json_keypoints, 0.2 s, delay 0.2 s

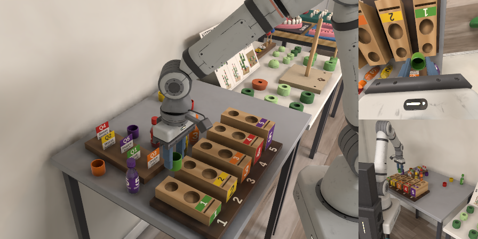R 516 -15 894, 1 -1 -100, 55 84 0, 38. Base. Camera 471 610 1417, 5 -84 -54, -100 -6 1
{"arm": {"points": [514.6, -13.8, 1014.3, 500.0, -39.2, 894.3, 531.6, 9.4, 894.2]}, "base": [0.0, 0.0, 0.000]}

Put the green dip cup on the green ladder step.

{"arm": {"points": [469.3, 48.2, 998.7, 454.6, 25.2, 878.6, 485.5, 71.8, 878.8]}}
